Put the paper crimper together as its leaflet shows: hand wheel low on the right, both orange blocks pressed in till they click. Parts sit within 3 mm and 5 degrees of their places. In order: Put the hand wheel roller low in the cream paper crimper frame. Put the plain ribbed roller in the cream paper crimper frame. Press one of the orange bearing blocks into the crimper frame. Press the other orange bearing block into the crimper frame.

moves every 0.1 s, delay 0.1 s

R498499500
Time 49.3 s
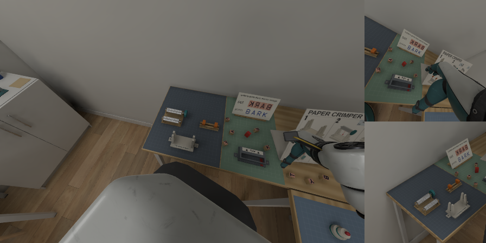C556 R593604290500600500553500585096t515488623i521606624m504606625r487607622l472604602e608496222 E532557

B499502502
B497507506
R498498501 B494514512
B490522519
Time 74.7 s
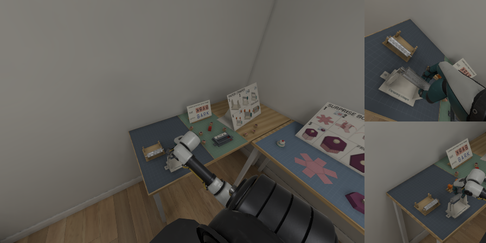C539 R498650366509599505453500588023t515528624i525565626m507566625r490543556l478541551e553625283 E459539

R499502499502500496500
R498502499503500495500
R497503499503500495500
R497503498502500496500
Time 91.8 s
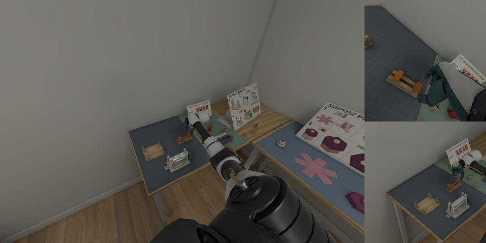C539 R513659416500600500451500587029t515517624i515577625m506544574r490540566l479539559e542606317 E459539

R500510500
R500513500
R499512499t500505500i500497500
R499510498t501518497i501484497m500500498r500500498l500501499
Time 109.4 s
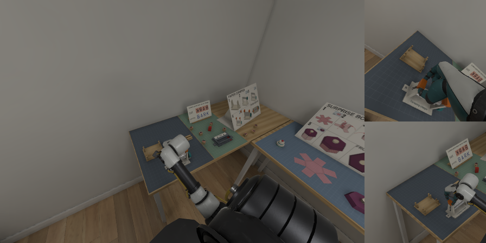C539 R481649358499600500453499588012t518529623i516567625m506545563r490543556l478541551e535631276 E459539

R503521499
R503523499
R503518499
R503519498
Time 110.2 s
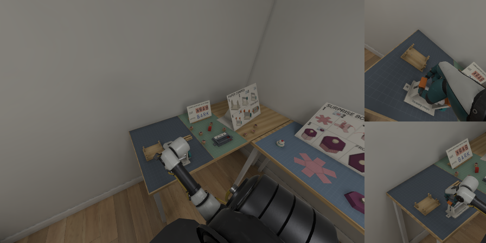C539 R481652357499600500452499588011t518530623i516566624m506545563r490543556l478541551e536631275 E459539

Rt503542479i507462481
hold
hold
R499498502
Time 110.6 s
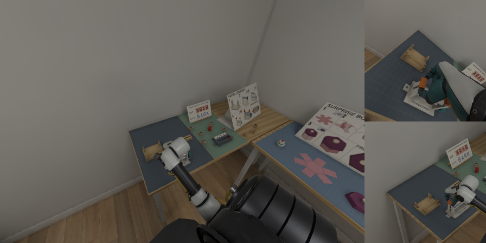C539 R481652357498600500452499588011t518529623i515565624m506545563r490543556l478541551e536631274 E459539

hold
R499497502
hold
hold
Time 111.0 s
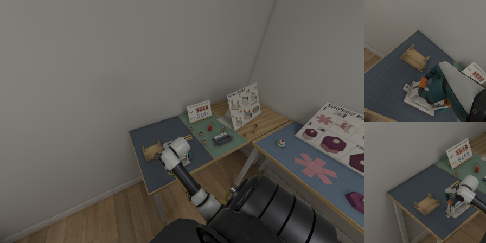C539 R481652356498600500452499588011t518529623i515565624m506545563r490543556l478541551e536631274 E459539

R499497502499500504500
R500497502496500509500
R502497503494500513500
R502498503493500515500
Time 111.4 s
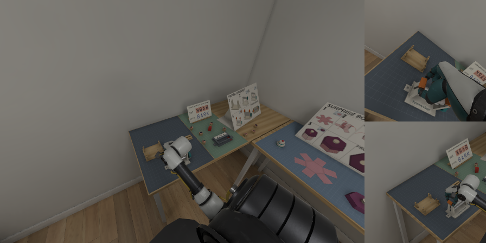C539 R481652356493600497452499588011t518529623i515565624m506545563r490543556l478541551e541630276 E459539

R503498503493500516500
R503498502493500517500
R502498502493500517500
R502498502493500516500
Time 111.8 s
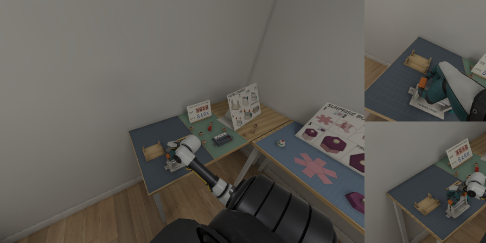C539 R482652356471595486452498588011t518529623i515565624m506545563r490543556l478541551e559624282 E459539

R501498502494500513500i508461479
R501498502496500510500
R500498501498500506500
hold
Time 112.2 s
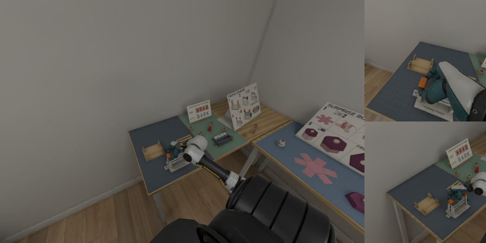C539 R482652356454586478453497588011t518529623i515565625m506545563r490543556l478541551e570617286 E459539

hold
R499498500498500505500
R499499500496500509500
R499499500497500507500
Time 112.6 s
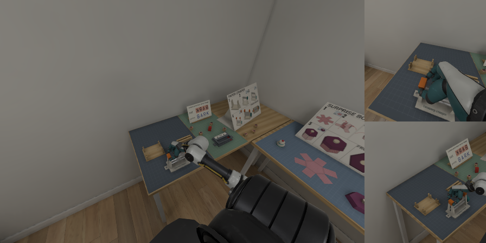C539 R482652356450583476453497588011t517529623i515565625m506545563r490543556l478541551e572615287 E459539

R499499500t502532487i506469486
Rt500511497i502489497
R498499499500500500500t500499500i500501500
Rt500498500i500504500
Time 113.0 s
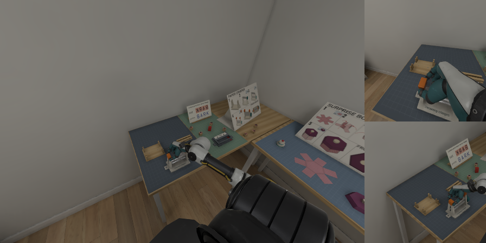C539 R482652356445579474453497588012t517528624i515565625m506545563r490543556l478541551e574613287 E459539

Rt501498499
hold
Rt500494500i500504500m500499502r500499502l500499502
Rt499495501i500505501m500499506r500499504l500499503
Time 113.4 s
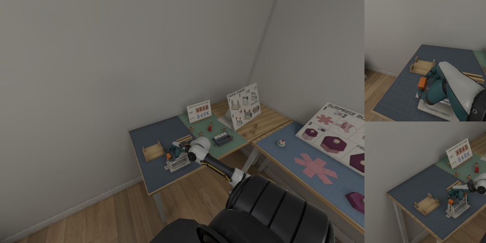C539 R482652356445579474453497588017t517526623i515569625m506545563r490543556l478541551e574614287 E459539

R499499499500500499500t498494501i500507501m500498507r500498507
R498498499503500493500i500503501m500499507l501499505
R497496499506500487500i500501500m500500506r500500503
R496495498508500484500m500501504r500500502l500500503
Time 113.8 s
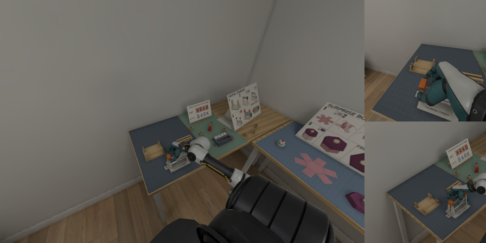C539 R482652356448582475453497588025t516519624i515576626m506543570r490540562l478540555e573615287 E459539

R495495498509500483500r500500502l500500502
R495495498509500482500r500500502
R495496498509500482500r500500502
R495497498508500482500l501500501
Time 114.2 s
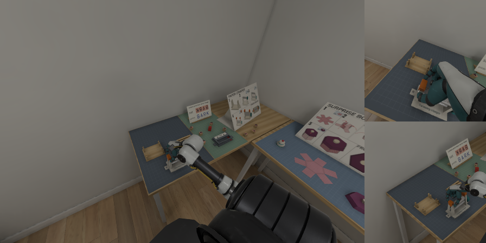C539 R482651356469594486452498588026t516518624i515575625m506543574r490540565l478539558e560623282 E459539

R495497498508500482500
R496497499507500484500
R497498499506500487500
R498499499
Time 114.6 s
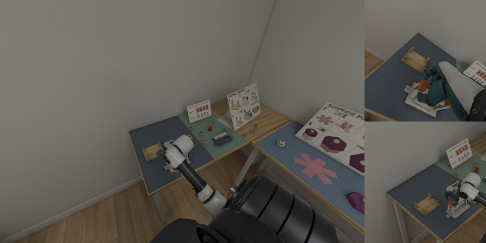C539 R481650356493600497452500588026t516518624i515575625m506543574r490540566l479539559e540630276 E459539

hold
R500498499501500499500
hold
hold
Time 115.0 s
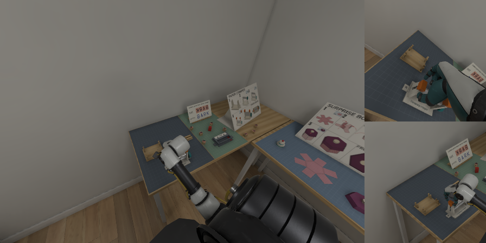C539 R481650356500600500452500588026t516518624i515575625m506543574r490540566l479539559e535631274 E459539

hold
hold
R499500500t499503500i500497500
Rt500508499i501491499r500500499
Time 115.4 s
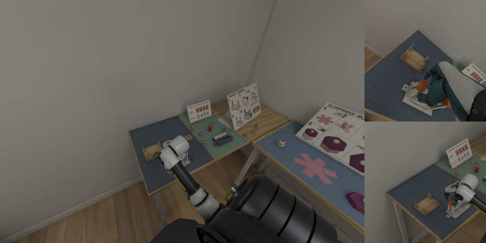C539 R481650356500600500452500588026t516518624i515575625m506543574r490540566l479539559e535631274 E459539

Rt500504500i500495500r500499500
R500499499t500503500i500495500
Rt499502501i499497501r500500501
Ri500495500
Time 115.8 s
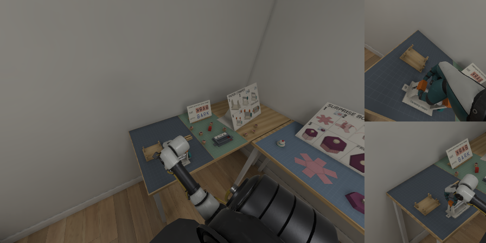C539 R481650356500600500452500588017t515524624i515569625m506543574r490540566l479539559e535631274 E459539

Rt500503500i500494500
Rt501510498i502488497r500500499
Rt503527491i505472489m500500497r500500497l500500498
Rt505541481i508460478
Rt505543479i506458476m500500497r500500497l501500497
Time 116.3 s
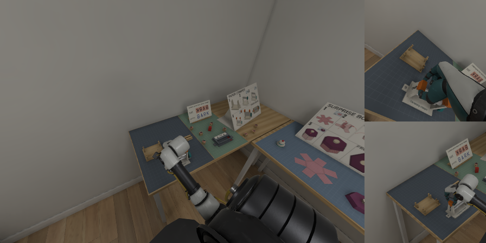C539 R481650357500600500452500588014t515526624i517565626m506544573r490540565l479539559e535631274 E459539

Rt505543479m500500497r500500497
R499498499500499500500m500500497r500500497l501500498
Ri508457475m500500497r500500497l500500498
Rt506541480m500500497r500500497l500500498
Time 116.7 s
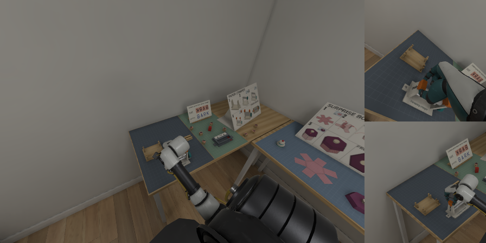C539 R481650356500600500452500588012t515528624i516566626m507544569r490540562l479540556e535631274 E459539

hold
R499499499m500500497r500501497l500501498
R499501499
R500504499
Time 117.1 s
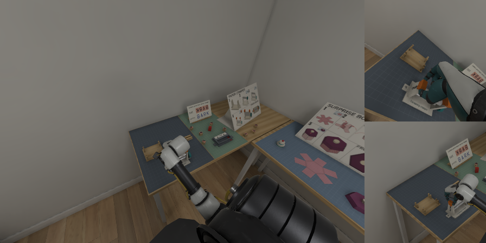C539 R481650356500600500451500587012t515528624i515566625m507544566r490540559l479540553e535631274 E459539

R500505499i509457476m500501498r500501499l500501498
R500507499
R500510499
R500512499r499501499
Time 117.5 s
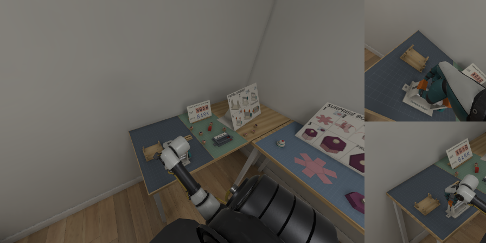C539 R481651357499600501451499587012t515528624i515566625m507544563r490541557l478541551e535631274 E459539

R500514499
R500516499
R500518499
R500520498
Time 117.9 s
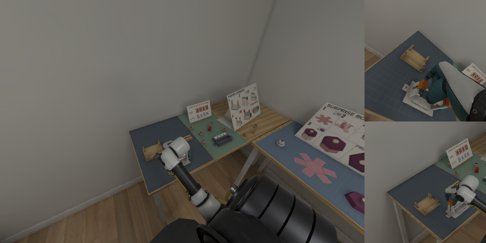C539 R481652358499600502451498587012t515528624i515566625m507545563r490542556l478541551e536631275 E459539

R500521498
R498500501499500500500
R499499501498500499500
R499501501
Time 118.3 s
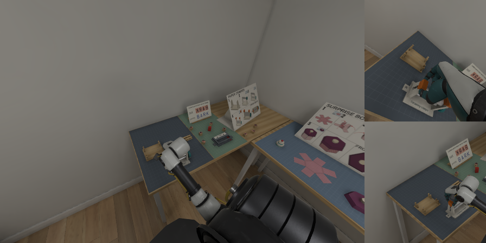C539 R481651358499600502451498587012t515528624i515566625m507545563r490542556l478541551e535631275 E459539

Rt505542479i509459478r500501500
hold
hold
R499500499499500499500
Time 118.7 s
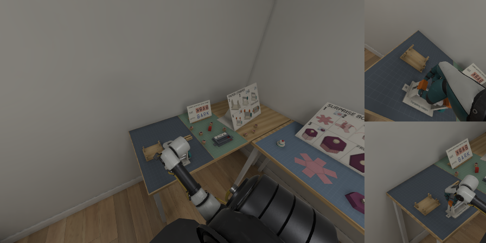C539 R481651357499600501451499587013t515527624i515565624m507545563r490543556l478541551e536631274 E459539

R499499499
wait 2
R499497499
R499496499t503533487i506467486
R499497499t501512497i502488497
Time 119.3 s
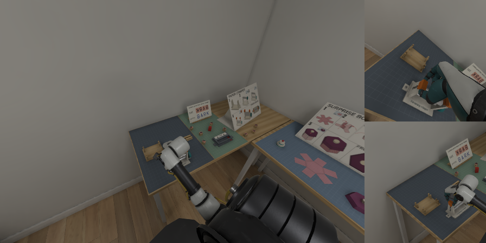C539 R481651356500600500451500587013t515528624i515566624m507545563r490543556l478541551e535631274 E459539

R499498499t500499500i500501500
Rt500497500i500503500
Rt500496500i500505500
R500499499t500494500i500507500m500499505r500499502l500499504
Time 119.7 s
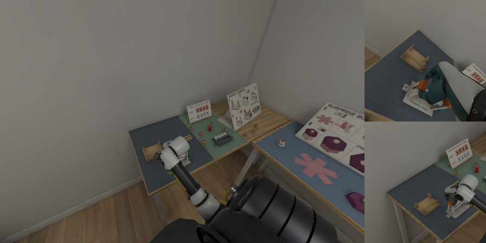C539 R481651356500600500451500587017t515525624i515568625m507545563r490543556l478541551e535631274 E459539

Rt500496500m500498507r500498506l500499503
Rt500498500i500501500m500499509r500499504l501498506
R499498499t500494500i500505500l500500503
R499492499t500482500i500516500m500501504r500500502l500500503
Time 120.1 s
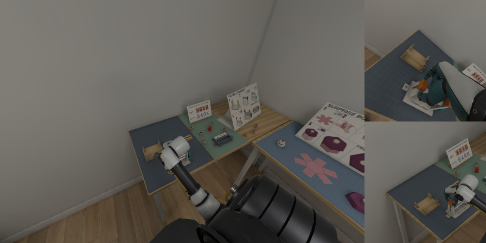C539 R481651356500600500451500587023t515520624i515574625m507543570r490541561l478540555e535631274 E459539

R500483500l500500502
R504471503t500489500i500511500r500500502
R509462507m500500501r500500502l501500501
R517461514r500500502l501500501
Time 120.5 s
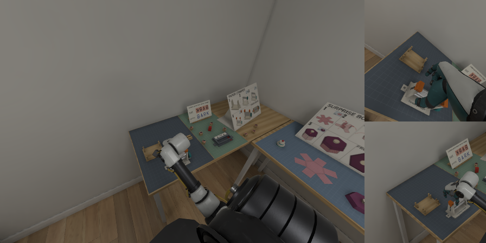C539 R482645357500600500451500587048t515504624i515589625m507544573r490541563l478540558e536630277 E459539

R526464520r500500502
R530471523
R531477524r500499501l500499501
R527482521r500499501
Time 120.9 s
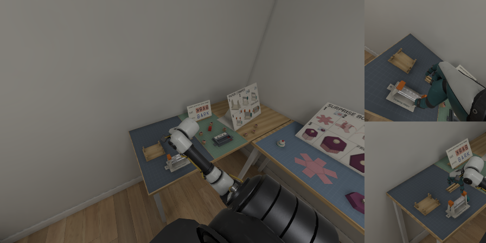C539 R492630365500600500451500587049t515503624i515591625m507544574r490541565l479540559e554620294 E459539

R521485516
R512489510
R505493505
R501497502
